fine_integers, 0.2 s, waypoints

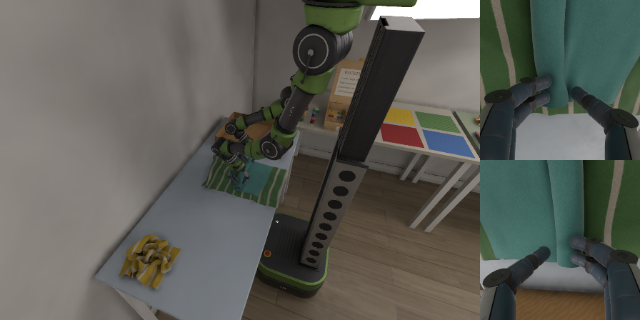R 374 -92 846, -17 0 -99, 99 -2 -17, 24, tips 0 -21 145, 12 21 146, -12 20 146. L 365 93 846, -13 -1 -99, -99 -3 13, 24, tips 0 22 145, 12 -19 147, -12 -20 147. Base. Camera 53 902 1760, 27 -70 -66, -93 -36 0
37406,-9166,84632,-21548,-21118,1743,2442,0,-2088,14539,1151,2082,14626,-1152,2046,14643,36517,9304,84619,21820,-21201,-1332,2431,0,2172,14512,1151,-1942,14674,-1151,-1997,14654,0,0,0

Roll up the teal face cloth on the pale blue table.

37671,-9217,84554,-21362,-21028,2066,1575,0,-1584,14539,1151,1680,14626,-1151,1542,14643,36788,9366,84547,21787,-21173,-1513,1610,0,1769,14512,1152,-1440,14675,-1152,-1493,14654,-3,-1,0
